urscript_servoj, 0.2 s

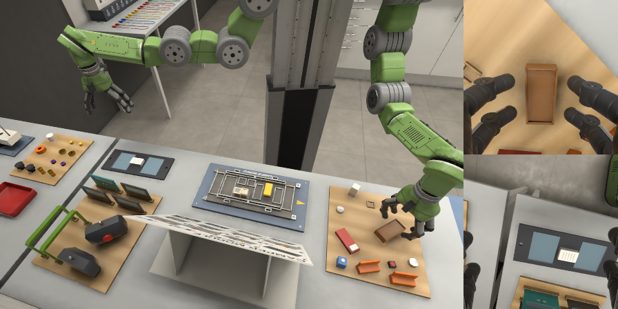R joints 90 26 56 21 134 129 -46, 79 -751 202, 0 0 -100, 0 100 0, 126, tips 18 -74 147, 18 74 147, -18 74 147, -18 -74 147. L joints 0 -3 38 69 133 131 -22, 501 192 63, -1 -1 -100, 90 43 -1, 50, tips 18 33 147, 18 -33 147, -18 -33 147, -18 33 147. Torso joints 825. Base. Camera 852 -251 776, -67 -5 -74, 0 100 -6
servoj([1.5741, 0.4618, 0.9694, 0.3620, 2.3334, 2.2494, -0.8112]) # right
rq_move(0) # right
set_thumb([0.018, -0.074, 0.147]) # right
set_index([0.018, 0.074, 0.147]) # right
set_middle([-0.018, 0.074, 0.147]) # right
set_ring([-0.018, -0.074, 0.147]) # right
servoj([-0.0070, -0.0574, 0.6697, 1.2012, 2.3137, 2.2902, -0.3790]) # left
rq_move(154) # left
set_thumb([0.018, 0.033, 0.147]) # left
set_index([0.018, -0.033, 0.147]) # left
set_middle([-0.018, -0.033, 0.147]) # left
set_ring([-0.018, 0.033, 0.147]) # left
set_torso([0.825])
set_base([0.000, 0.000, 0.0000])

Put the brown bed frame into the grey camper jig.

servoj([1.5746, 0.4627, 0.9680, 0.3619, 2.3339, 2.2483, -0.8110]) # right
servoj([-0.0078, -0.0540, 0.6446, 1.2064, 2.3345, 2.2521, -0.3479]) # left
set_index([0.018, -0.032, 0.147]) # left
set_ring([-0.018, 0.033, 0.146]) # left
